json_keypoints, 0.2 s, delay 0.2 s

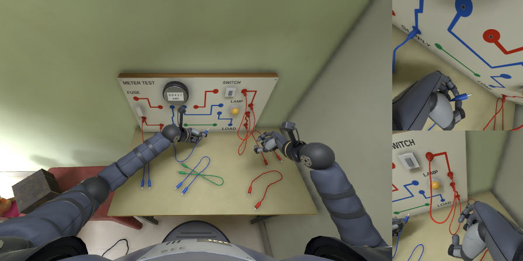R 449 -242 192, 21 62 -76, 85 -49 -17, 16, tips 17 25 106, 18 69 107, 7 44 74, -10 41 66, -21 39 59. L 563 -50 106, 8 -92 -39, -65 -34 68, 2, tips 18 -34 106, 19 -56 108, 6 -44 65, -10 -41 58, -22 -41 52. Base. Head 0 52. Camera 126 0 694, 62 0 -78, 0 -100 0
{"right": {"points": [424.4, -316.5, 283.0, 433.8, -232.8, 195.6, 464.9, -250.9, 189.2], "thumb": [17.1, 24.9, 106.3], "index": [17.5, 69.3, 107.5], "middle": [6.6, 43.6, 73.7], "ring": [-10.1, 40.5, 66.1], "little": [-21.0, 39.3, 59.4]}, "left": {"points": [553.1, 60.5, 152.3, 555.6, -53.3, 113.0, 569.7, -45.9, 98.4], "thumb": [17.8, -33.8, 106.3], "index": [18.6, -56.5, 108.5], "middle": [6.4, -44.2, 65.2], "ring": [-9.7, -41.4, 58.1], "little": [-21.6, -41.1, 52.2]}, "base": [0.0, 0.0, 0.000], "head": [0.000, 0.901]}

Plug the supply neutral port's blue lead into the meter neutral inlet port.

{"right": {"points": [424.4, -316.5, 282.9, 433.8, -232.9, 195.4, 464.9, -251.0, 189.1], "thumb": [17.3, 24.3, 106.2], "index": [17.5, 69.6, 107.9], "middle": [6.6, 43.4, 73.6], "ring": [-10.1, 40.6, 66.1], "little": [-21.1, 39.3, 59.2]}, "left": {"points": [551.4, 98.2, 152.1, 560.0, -21.2, 139.1, 570.1, -17.0, 122.4], "thumb": [18.5, -37.1, 105.0], "index": [19.5, -51.2, 105.9], "middle": [6.4, -44.3, 65.3], "ring": [-9.9, -41.0, 58.8], "little": [-21.3, -41.1, 52.1]}, "base": [0.1, 0.0, 0.000], "head": [-0.001, 0.901]}
